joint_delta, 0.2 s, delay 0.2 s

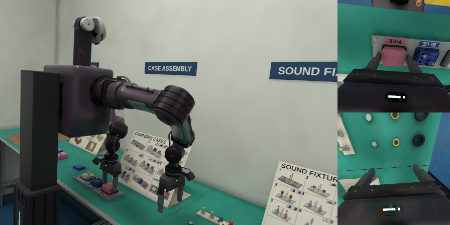R joints 87 100 -121 128 -62 -20 22, 247 -381 83, 0 0 -100, -100 -2 0, 110. L joints 82 -5 -124 113 -61 -20 25, 212 -22 40, 0 0 -100, 0 100 0, 71. Torso joints 786. Base. Camera -442 -917 550, 76 64 -12, 65 -75 8

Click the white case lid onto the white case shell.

L503501503503498502501499 B500500500
